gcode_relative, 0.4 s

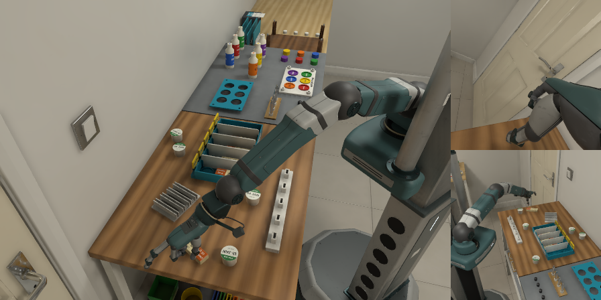R 112 809 63, 4 27 -96, 6 96 28, 67, tips 16 3 124, 21 42 64, 4 127 120. Base. Camera -370 969 866, 63 -41 -65, -55 -83 -1

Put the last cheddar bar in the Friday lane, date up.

G91 G1 X-0.1 Y0.7 Z-27.2 A0.0 B0.0 C0.0 S67.1
